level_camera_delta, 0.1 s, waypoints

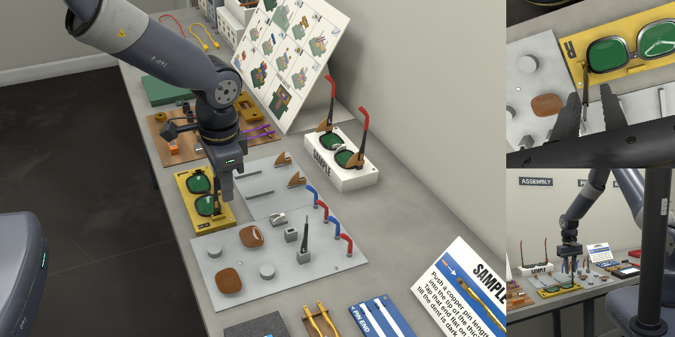R -73 585 674, 0 100 0, -35 0 94, 26. Base. Camera 657, -2 62 78, 100 3 0

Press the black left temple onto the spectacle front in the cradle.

R522499495500501500500 B500500500
